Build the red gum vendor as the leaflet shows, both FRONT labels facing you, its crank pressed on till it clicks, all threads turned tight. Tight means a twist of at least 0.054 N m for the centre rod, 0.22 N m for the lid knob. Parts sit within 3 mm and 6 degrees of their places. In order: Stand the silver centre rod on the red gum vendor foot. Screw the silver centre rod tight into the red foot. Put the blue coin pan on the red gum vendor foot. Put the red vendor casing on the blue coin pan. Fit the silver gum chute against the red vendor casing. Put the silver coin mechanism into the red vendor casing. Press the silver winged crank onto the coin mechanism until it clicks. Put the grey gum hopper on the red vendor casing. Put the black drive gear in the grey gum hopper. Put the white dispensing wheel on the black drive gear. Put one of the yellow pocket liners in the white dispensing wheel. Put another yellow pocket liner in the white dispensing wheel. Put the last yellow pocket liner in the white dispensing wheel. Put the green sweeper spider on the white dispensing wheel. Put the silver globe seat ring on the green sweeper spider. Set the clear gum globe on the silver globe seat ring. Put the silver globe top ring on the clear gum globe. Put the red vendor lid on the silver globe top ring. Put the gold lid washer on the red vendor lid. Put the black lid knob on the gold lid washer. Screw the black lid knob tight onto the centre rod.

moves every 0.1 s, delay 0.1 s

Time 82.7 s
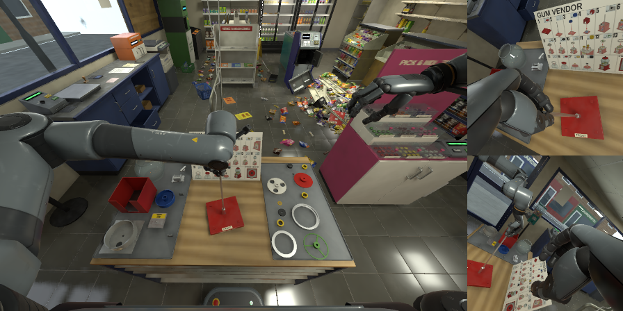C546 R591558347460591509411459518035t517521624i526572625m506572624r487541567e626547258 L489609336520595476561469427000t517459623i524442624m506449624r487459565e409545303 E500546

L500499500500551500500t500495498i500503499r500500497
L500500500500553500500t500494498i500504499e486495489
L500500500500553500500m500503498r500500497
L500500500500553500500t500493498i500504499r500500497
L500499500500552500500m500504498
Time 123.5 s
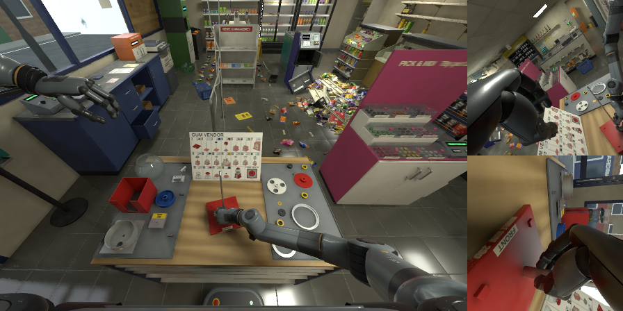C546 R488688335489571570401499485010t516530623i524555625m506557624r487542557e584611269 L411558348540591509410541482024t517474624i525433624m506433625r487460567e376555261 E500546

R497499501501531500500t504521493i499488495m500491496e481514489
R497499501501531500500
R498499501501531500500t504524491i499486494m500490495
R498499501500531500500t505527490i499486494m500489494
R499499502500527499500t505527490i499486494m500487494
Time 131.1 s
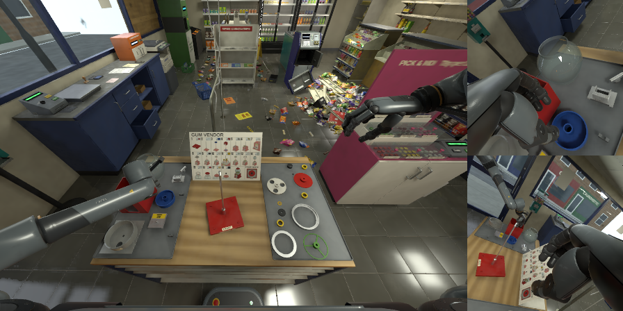C546 R591567343466594504410466526033t517522624i526571625m506571625r487540567e620577262 L407656356517598513586492450036t517479624i526427624m506427625r487460567e381579259 E500546

R499478511506496504500e501484511 L500537501512488504500
R500486506504498502500e501489505 L500535500512489504500
R501493502e501494502 L500532499512491503500
L500527499510493502500
L500519499507495501500
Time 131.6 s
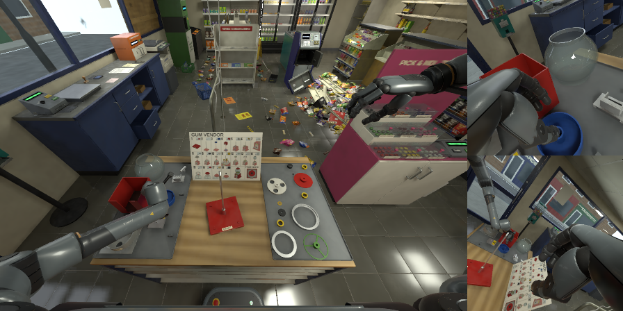C546 R591558347461591509410459518033t517522624i526571625m506571625r487540567e620570268 L406674357506593536595506469036t517479624i526427624m506427625r487460567e390595258 E500546

L500510500505497501500
L500506500
hold
hold
hold
L500509501
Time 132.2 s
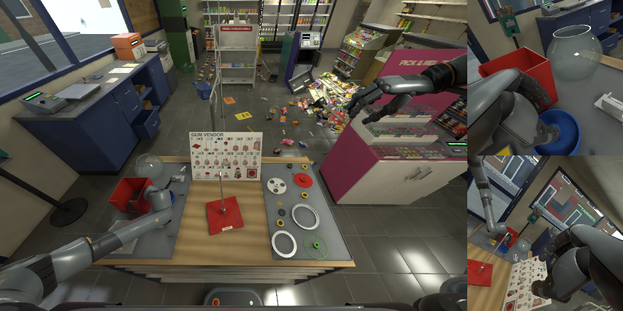C546 R591558347461591509410459518033t517522624i526571625m506571625r487540567e620570268 L406679358503591541596509473036t517479624i526427624m506427625r487460567e394600257 E500546

L501521501
L501528501
L501529501
L500522500e511506506
L500513499
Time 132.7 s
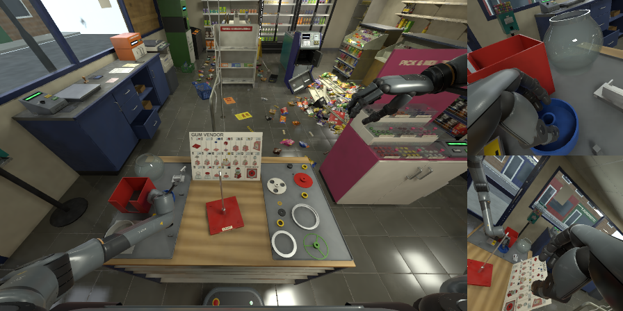C546 R591558347461591509410459518033t517522624i526571625m506571625r487540567e620570268 L407690358503591541596509473036t517479624i526427624m506427625r487460567e400605259 E500546

hold
L500501500
hold
L500500500
Lt500496500i500502500m500503500
Lt500494500i500504500m500505500
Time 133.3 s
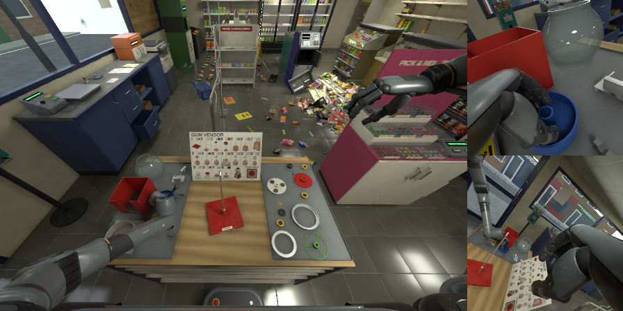C546 R591558347461591509410459518033t517522624i526571625m506571625r487540567e620570268 L407693358503591541596509473036t517479624i526427624m506427625r487460567e402606261 E500546

Lm500505500
Lt500496500i500504500m500505500
Lt500496500i500504500m500505500
Li500504500m500505500
Lt500497500i500504500m500500499
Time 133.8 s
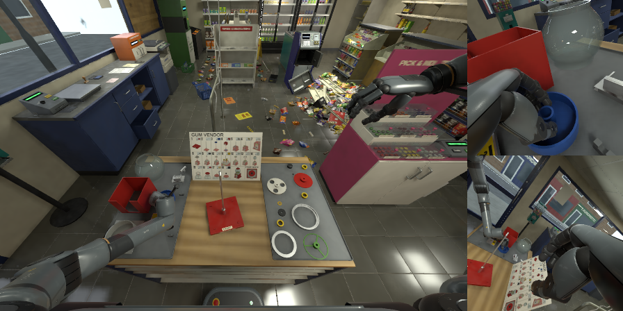C546 R591558347461591509410459518033t517522624i526571625m506571625r487540567e620570268 L407693358503591541596509473023t517472624i525432624m506434625r487460567e402606261 E500546

Lt500501500i500501500m500499500
Lt500495499i500501500m500503499r500500499
Lt501489497i500504499m500507498r500500497
Lt501491498i500503499m500505499
Lt501491498i500504499m500505499r500500497
Lt501490497i500504499m500505498r500500497
Lt501489497i500505499m500506498
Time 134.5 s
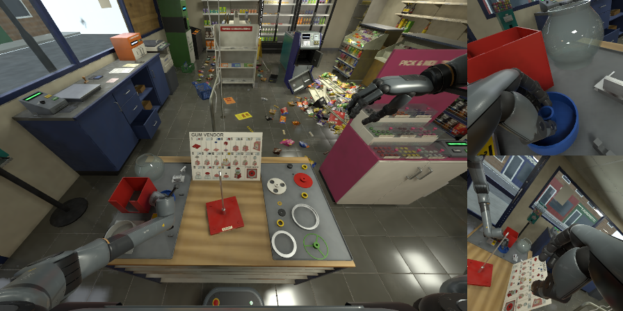C546 R591558347461591509410459518033t517522624i526571625m506571625r487540567e620570268 L407693358503591541596509473020t517471623i525434624m506435625r487459563e402606261 E500546

Lm500507498r500500497
L500499500t501489497i500506499r500500497
L500497500
L500493500t501488497r500499497
L500486500m500507497
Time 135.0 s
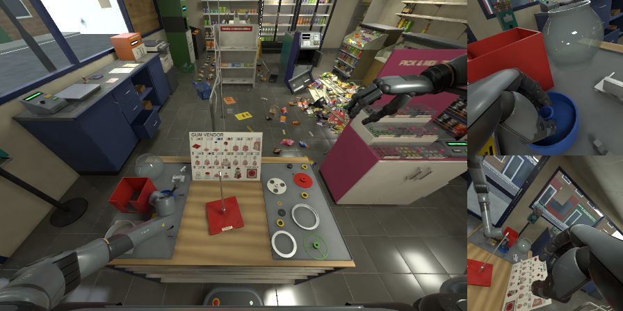C546 R591558347461591509410459518033t517522624i526571625m506571625r487540567e620570268 L407693358503591541596509473019t517470623i525434625m506436625r487459559e402605260 E500546

L500480500
L499480500t501487496r500499499
L500484500
L500492500i500506498r500499499
L500497500t501486496m500507497
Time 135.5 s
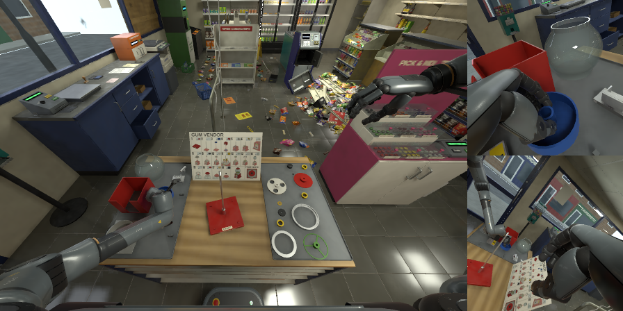C546 R591558347460591509410459518033t517522624i526571625m506571625r487540567e620570268 L407684358503591541596509473018t517470623i525434625m506436625r486458557e397602258 E500546

hold
Lm500508497
L500499500
L501494500
L502488499499501500500e493492501
L503478499497502499500
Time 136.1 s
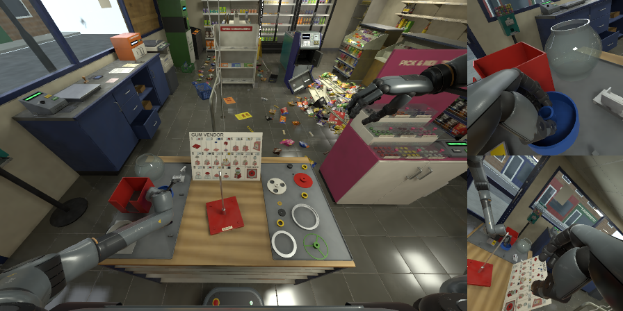C546 R591558347461591509410459518033t517522624i526571625m506571625r487540567e620570268 L407682358503591541596509473018t517470623i525435624m506436624r486457556e397602258 E500546

L504467500497502499500
L505457499496503499500
L506451499495503498500e481477499
L507447499494503498500e482475502
L507447499494504499500e485475503
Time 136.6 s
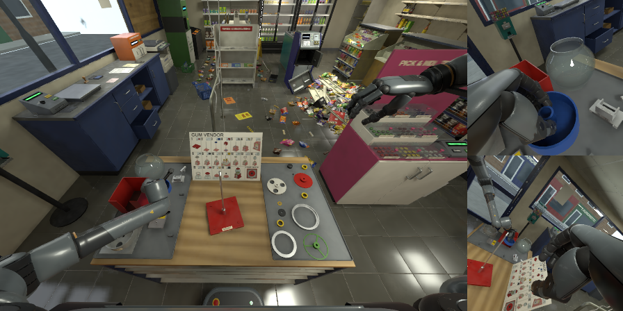C546 R591558347460591509410459518033t517522624i526571625m506571625r487540567e620570268 L409663357507593535595505468018t517470623i525435624m506436624r486457556e388593257 E500546

L507446500494504499500e487475503
L508447500494504498500e489476504
L509447499494505497500e490476504
L508447499494506497500e491476504
L509447499494507497500e493476506
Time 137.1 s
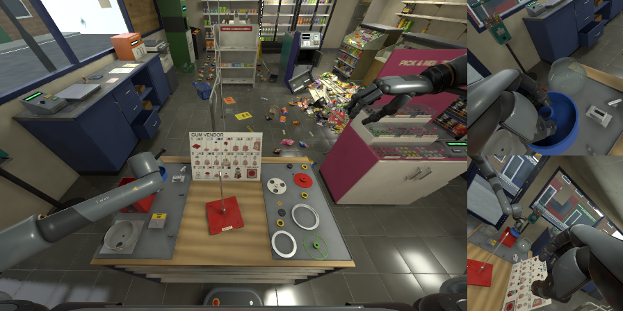C546 R591558347460591509410459518033t517522624i526571625m506571625r487540567e620570268 L414634356513596524592498460018t517470623i525435624m506436624r486457556e381579258 E500546

L510447499494507497500e494477506
L510451499494508496500e496480506
L511456499493510496500e497482506
L513464498493512495500e498485505
L513472498494513495500
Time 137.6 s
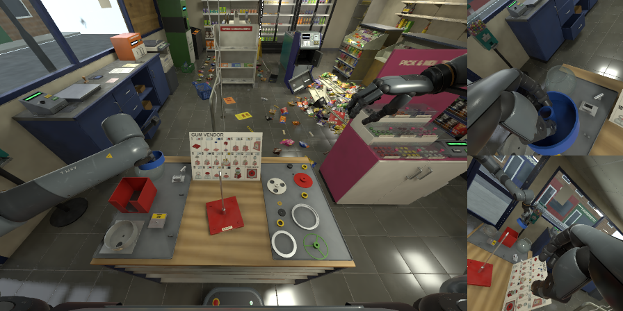C546 R591558347460591509410459518033t517522624i526571625m506571625r487540567e620570268 L420607355521597511584487447018t517470623i525435624m506436624r486457556e378567262 E500546

L514481498495515495500
L514488497495516494500
L515492497496516494500
L515496498497517494500
L514498498498518494500
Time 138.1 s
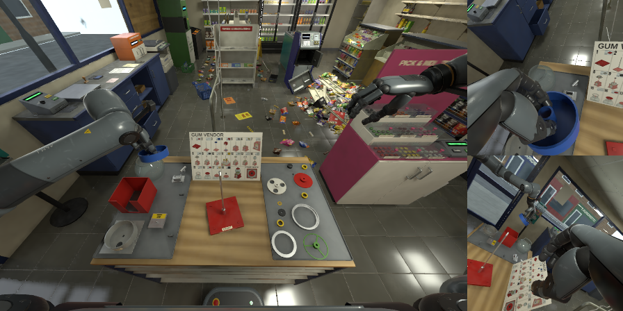C546 R591558347461591509410459518033t517522624i526571625m506571625r487540567e620570268 L428597352531595493564474428018t517470623i525435624m506436624r486457556e378564263 E500546

L514500497499517494500
L514500497500517495500
L513500497500517495500
L513500497501517495500
L513501497502517495500
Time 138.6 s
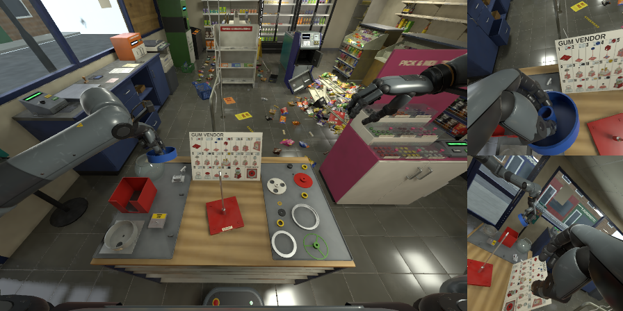C546 R591558347461591509410459518033t517522624i526571625m506571625r487540567e620570268 L437596351536591480533467412018t517470623i525435624m506436624r486457556e378566263 E500546

L513501497503517495500
L513501497503518495500
L512503497504518496500
L512503497505517496500
L513503497505517496500
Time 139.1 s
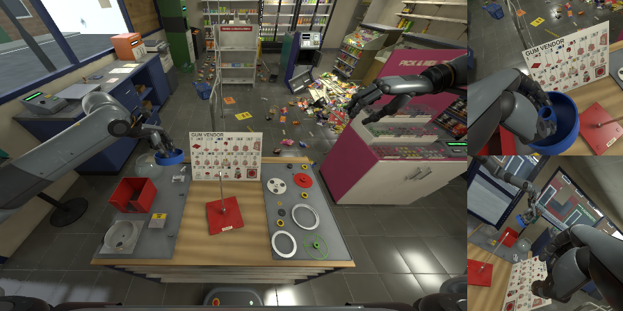C546 R591558347461591509410459518033t517522624i526571625m506571625r487540567e620570268 L444597349536589472499471404018t517470623i525435624m506436624r486457556e379569262 E500546

L513504496505517496500
L512505496505517496500
L512505497506516496500
L512505497507516496500
L512504496507517496500
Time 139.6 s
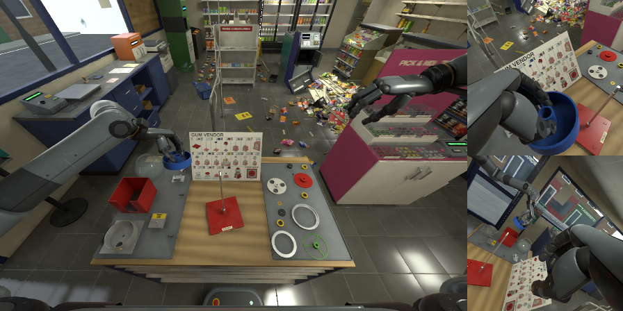C546 R591558347461591509410459518033t517522624i526571625m506571625r487540567e620570268 L450600347533590470466482408018t517470623i525435624m506436624r486457556e380574263 E500546

L511501496507516496500
L512498497507516496500
L512495497508516496500
L512492497508515496500
L514492496507514497500
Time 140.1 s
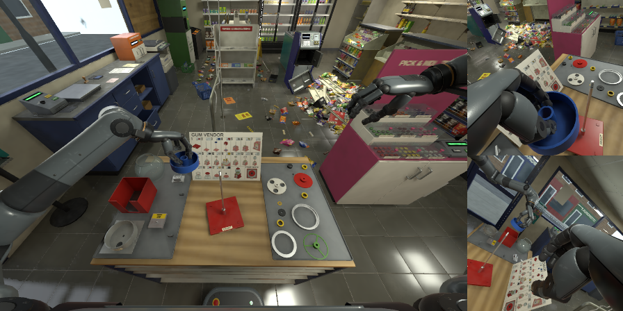C546 R591558347461591509410459518033t517522624i526571625m506571625r487540567e620570268 L457600345531591474438498422018t517470623i525435624m506436624r486457556e383578264 E500546

L518493494506512498500
L525496492505509498500
L531498492503506498500
L537499491501503499500
L539501490
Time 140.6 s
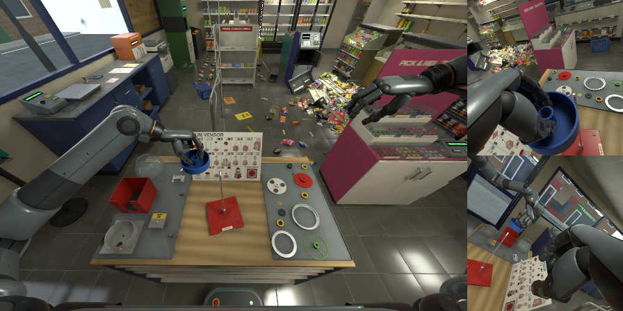C546 R591558347461591509410460518033t517522624i526571625m506571625r487540567e620570268 L469597342530593477423509436018t517470623i525435624m506436624r486457556e386582268 E500546

L536501490
L530501492501500499500
L520501494
L512500496
L505500498
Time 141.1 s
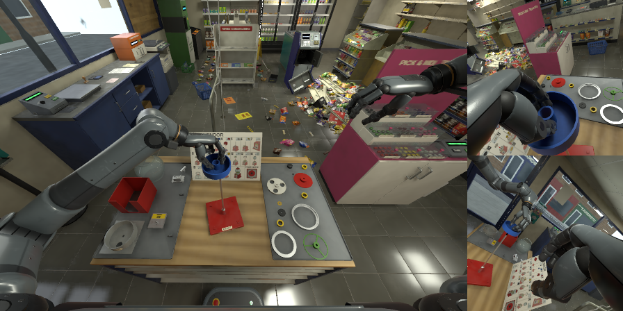C546 R591558347461591509410459518033t517522624i526571625m506571625r487540567e619570268 L486598337530593477423510437018t517470623i525435624m506436624r486457556e391585274 E500546

hold
hold
hold
L500502500
L500504499500500501500
L500510499
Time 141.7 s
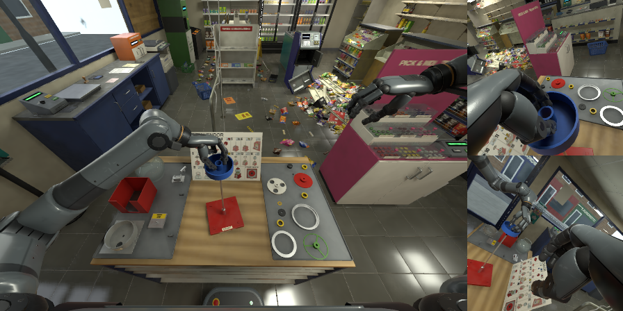C546 R591558347461591509410459518033t517522624i526571625m506571625r487540567e620570268 L488598337530593478423510437018t517470623i525435624m506436624r486457556e392585274 E500546

L500515499
L500523500
L500529500
L500536499500500501500
L500541500
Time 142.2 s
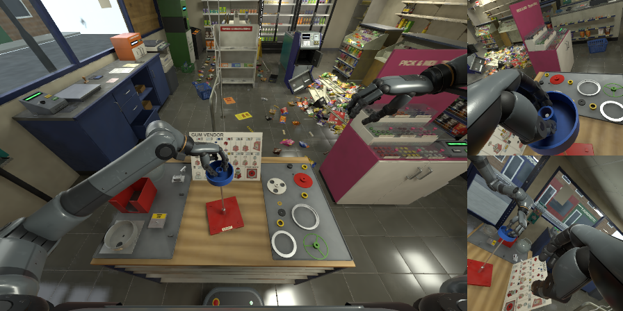C546 R591558347461591509410459518033t517522624i526571625m506571625r487540567e620570268 L488609337529593477423509437018t517470623i525435624m506436624r486457556e392588272 E500546

L500544500
L500547500
L500549500
L500551499
L499551500t500486496
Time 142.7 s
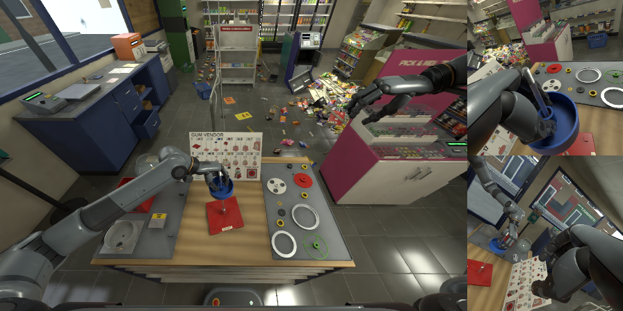C546 R591558347461591509410459518033t517522624i526571625m506571625r487540567e620570268 L488634337529593477423508437018t517470623i525435624m506436624r486457556e395596267 E500546

L500550500
L500550500
L500548500
L500542499
L499534500
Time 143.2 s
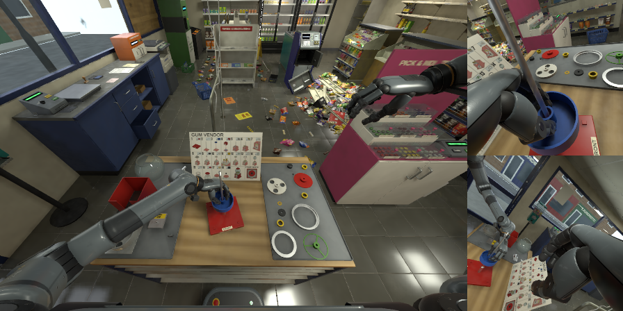C546 R591558347461591509410460518033t517522624i526571625m506571625r487540567e620570268 L488662337529593477423508437018t516470623i525435624m506436625r486457556e402604264 E500546

L499523500
L500513500
L500506499
hold
hold
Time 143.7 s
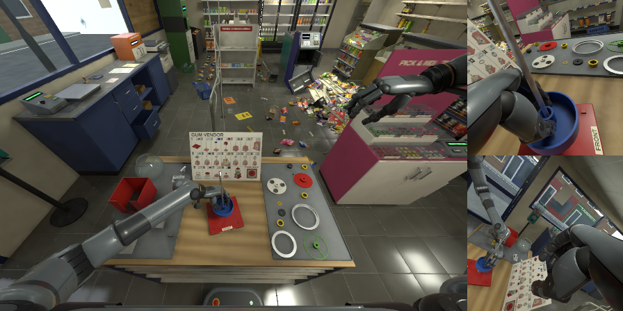C546 R591558347461591509410459518033t517522624i526571625m506571625r487540567e620570268 L488673337529593477423509437018t516470623i525435624m506436625r486457556e405607264 E500546

hold
L500502500
L501504500
L501508500
L500511499
L500509499
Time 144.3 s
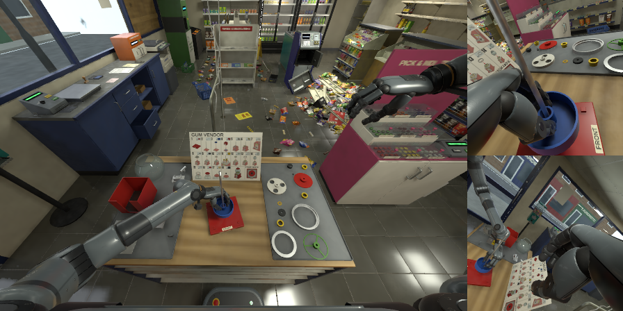C546 R591558347461591509410459518033t517522624i526571625m506571625r487540567e620570268 L488675337529593478423509437018t516470623i525435624m506436625r486457556e406607264 E500546

L500506500
L500503500501500500500
hold
hold
hold
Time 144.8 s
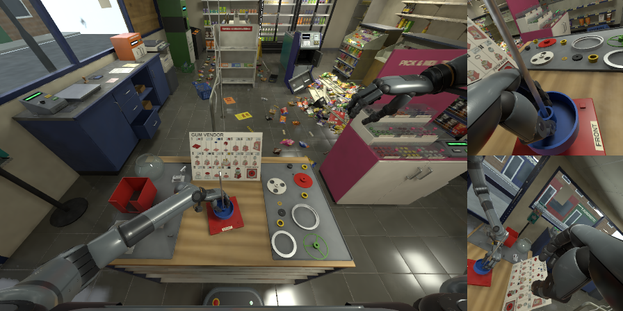C546 R591558347461591509410459518033t517522624i526571625m506571625r487540567e620570268 L488679337529593478423509437018t516470623i525435624m506436625r486457556e407608264 E500546

L499503500
L499508500
L500513500
L501517500
L501518500
L500516500
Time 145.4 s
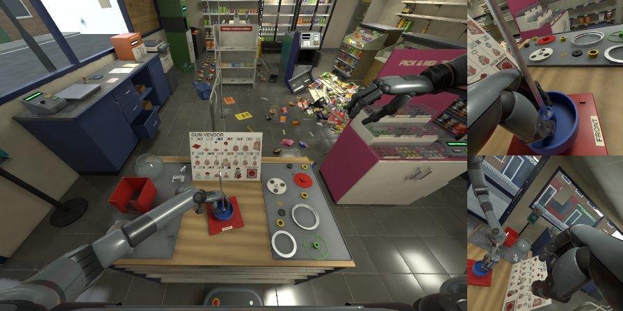C546 R591558347461591509410459518033t517522624i526571625m506571625r487540567e620570268 L488684337529593478423509437018t516470623i525435624m506436625r486457556e410609264 E500546

L500511499
L499506499
hold
L500500500
hold
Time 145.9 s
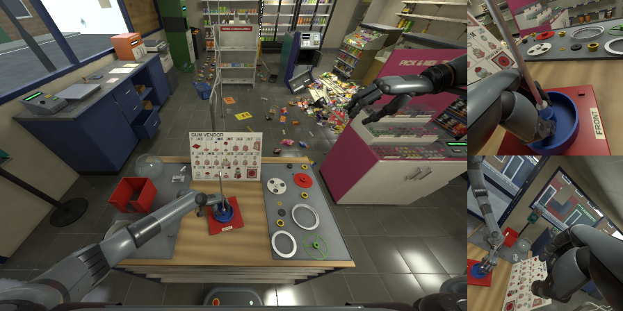C546 R591558347461591509410459518033t517522624i526571625m506571625r487540567e620570268 L488689337529593478423509437018t516470623i525435624m506436625r486457556e412610265 E500546

hold
L500500500t501490498i500505499m500507498
Lt500497499i500502499m500502499
Lt500501500i500499500m500499500
Li500498500m500498500
Lt500501500i500498500m500498500
Lt500502500i500498500m500498500
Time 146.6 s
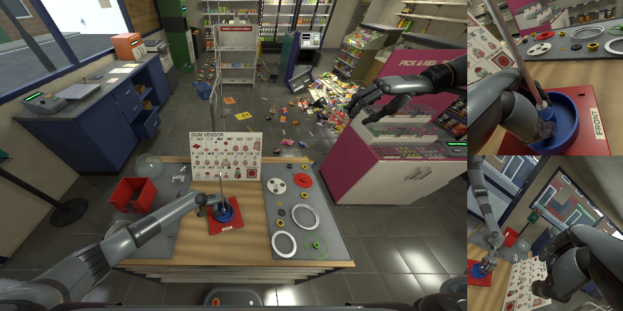C546 R591558347460591509410459518033t517522624i526571625m506571625r487540567e620570268 L488690337529593478423509437022t516472623i525433624m506434625r486457556e412610265 E500546

Lt500506500i501495500m500493500r500501502
Lt500507500i501494500r500501505
Li500496500r500503506
Lr500502506
Lr500501505
L500497500r500500504
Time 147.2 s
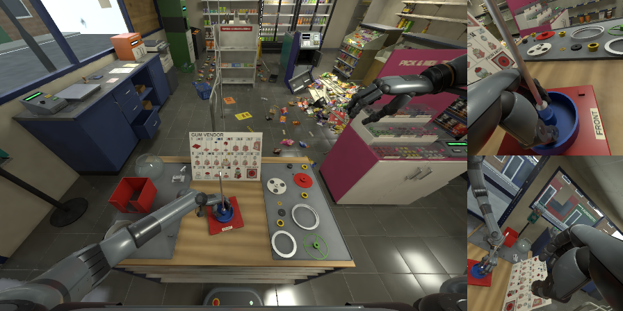C546 R591558347460591509410459518033t517522624i526571625m506571625r487540567e620570268 L488690337529593478423509437036t516479623i526427624m506427625r487460562e412610265 E500546

L500494500
L500488500r500500502
L499483501
L496480505
L492479510
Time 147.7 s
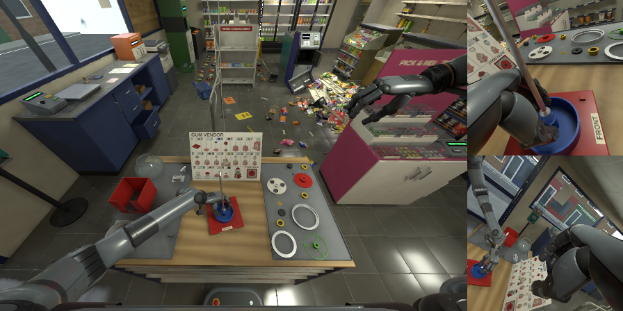C546 R591558347460591509410459518033t517522624i526571625m506571625r487540567e620570268 L488685337529593478423509437036t516480623i526427624m506427625r487460567e410609264 E500546

L486481518
L482484525
L480488526
L481491524
L486494518
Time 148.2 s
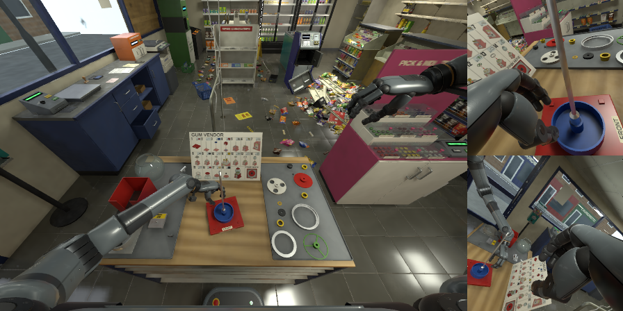C546 R591558347460591509410459518033t517522624i526571625m506571625r487540567e620570268 L480675348529593478423509437036t516480623i526427624m506427625r487460567e407605270 E500546

L492496510
L497498504
hold
hold
hold
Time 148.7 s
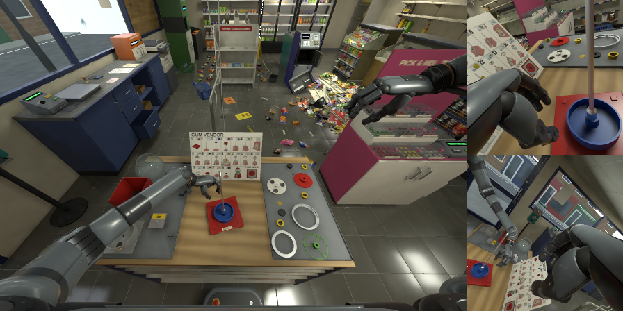C546 R591558347461591509410459518033t517522624i526571625m506571625r487540567e620570268 L476673353529593478423509437036t516480623i526427624m506427625r487460567e408603273 E500546

hold
Lt500503501i500495502m500498500r500500501
Lt500513502i501485503m500489502r500501513
Lt500525500i502474500m500478501r500488538
Lt501527498i502474498m500476501r497453552
Lt501521496i502484497m500478498r495436540
Li501491498m500485498r496451517
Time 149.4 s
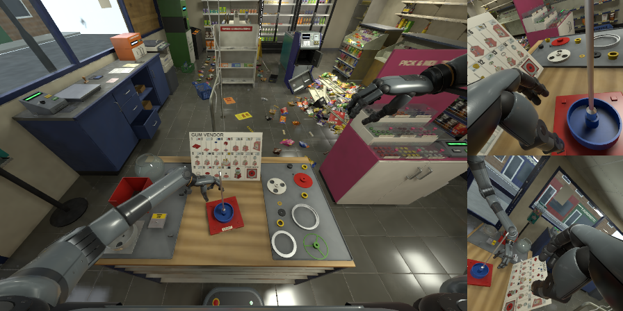C546 R591558347461591509410459518033t517522624i526571625m506571625r487540567e620570268 L476673353529593478423509437080t516501624i528403626m506408627r487449605e408603273 E500546

Lt500505499r498474501
Lr499489498
hold
hold
L496499500501501501500
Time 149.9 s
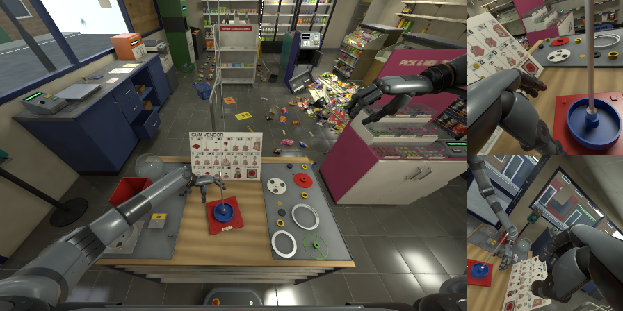C546 R591558347461591509410459518033t517522624i526571625m506571625r487540567e620570268 L476673353529593478423509437096t517513622i529394623m506393625r482395622e408603273 E500546

L492498500502503502500t500498501i500503501m500503500r500502500
L486497500503504504500t500492502i499508502m500509500r501508500
L480495500505506505500t500489501i499511501m500512500r501511500
L472494500508508507500t500487501i499513500m500512500r501511500
L467493500509510508500i499510499m500512500r501511500e482487496
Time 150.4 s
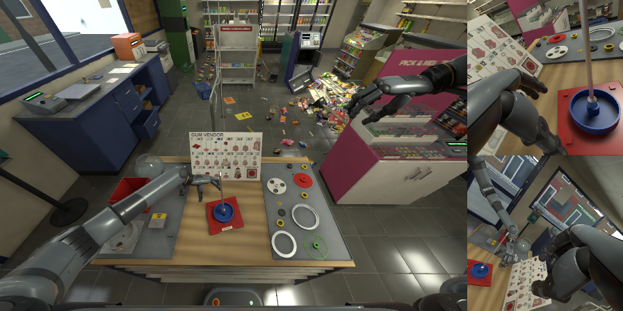C546 R591558347460591509410459518033t517522624i526571625m506571625r487540567e620570268 L470672353522596482419508443090t517507623i528402625m506401625r483401621e405601272 E500546

L464492499509511509500i499511500m500512500r501511500e481485496
L464492500510511509500t500496498i499513500m500512500r501511500
L464493500510511509500t500491499i499513500m500512500r501511500
L465493499509511509500t500489500i499512500m500512500r501512500
L465493499509511509500t500488500i499512500m500512500r501512500
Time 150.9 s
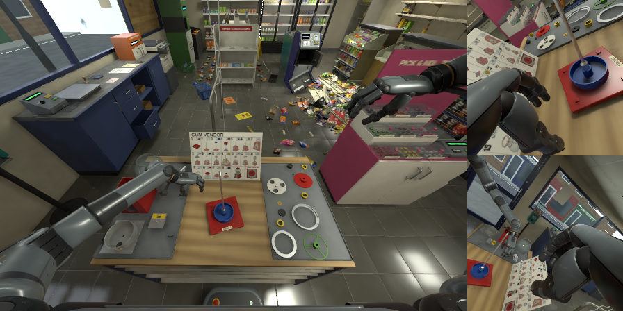C546 R591558347460591509410459518033t517522624i526571625m506571625r487540567e620570268 L450668354504600498408503461058t517494623i526421625m506419625r484418621e395594269 E500546

L464493500510511509500t500489500i500505500m500507500r501511500
L463493500510511509500t500490500i500505500m500505500r501506500
L463493499509511510500t500490500m500503500r500504500
L463494499509511510500t500494499i499507499m500504499
L464493499510511509500t499500500i500501500m500502500
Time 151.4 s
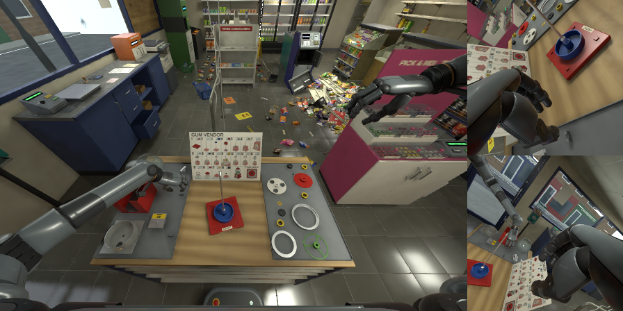C546 R591558347460591509410459518033t517522624i526571625m506571625r487540567e620570268 L429664354488598518402491481030t517478624i525432625m506431625r486432621e387588263 E500546

L464493499510510509500t499500500i500501500
L464494499510510509500t501490498i500504499m500502499
L464494499509511509500t500499500i500499500m500499500
L463494499509511509500t500499500m500499500
L463494500510510509500
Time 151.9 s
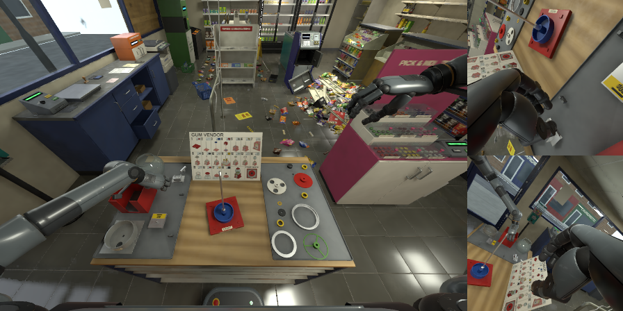C546 R591558347460591509410459518033t517522624i526571625m506571625r487540567e620570268 L409660355477589540403476498019t517470622i525437624m506434624r486433621e381581257 E500546

L465494500510510509500e492486490
L469495499508509508500
L476496499506507506500
R500500500 L483497499504505504500
L489498500503503503500
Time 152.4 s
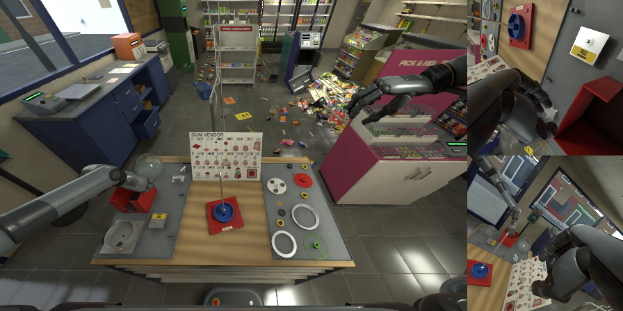C546 R591558347460591509410459518033t517522624i526571625m506571625r487540567e620570268 L391657355474577558408461510024t517473623i525433624m506433624r486433621e378575251 E500546

L495500500
hold
hold
hold
hold
L501508500
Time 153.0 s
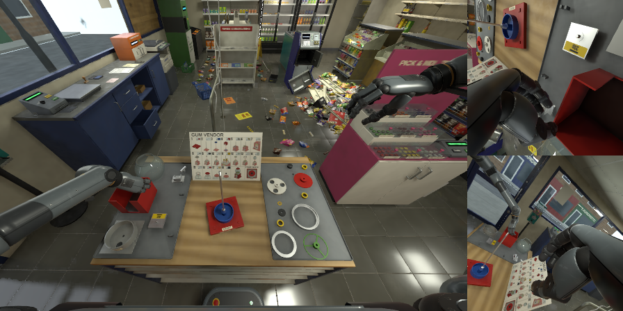C546 R591558347461591509410459518033t517522624i526571625m506571625r487540567e620570268 L388657355473575561410459511024t517473623i525433624m506433624r486433621e377574251 E500546

L501517500
L501527501
L501533501
L501532500
L501525500
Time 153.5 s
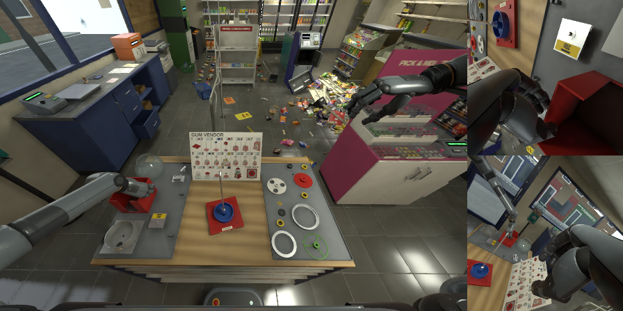C546 R591558347461591509410459518033t517522624i526571625m506571625r487540567e620570268 L389670356473575560410459511024t517473623i525433624m506433624r486433621e380581253 E500546

L501515500
L501508499
L500503499
hold
hold
L498498499
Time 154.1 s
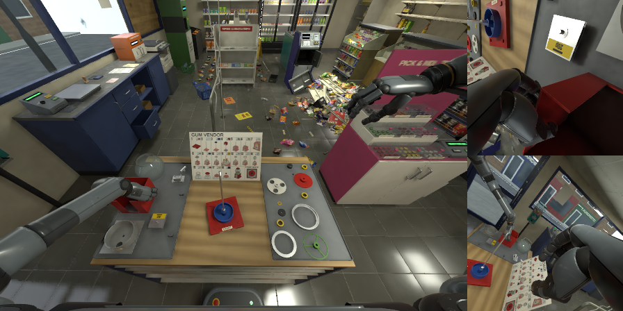C546 R591558347461591509410459518033t517522624i526571625m506571625r487540567e620570268 L389676356473575561410459511024t517473623i525433624m506433624r486433621e383586254 E500546

L497497499
hold
hold
L500499500
hold
hold
